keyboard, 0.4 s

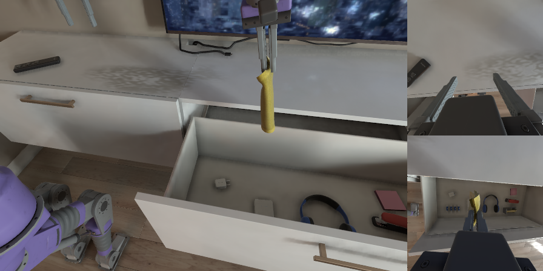R 130 252 418, 23 97 6, 95 -21 -23, 6. L -430 271 774, 0 100 0, 98 0 -21, 80. Camera 1208, -3 75 66, 100 4 0

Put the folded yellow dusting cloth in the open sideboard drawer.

R> d1 s1 q1 x6
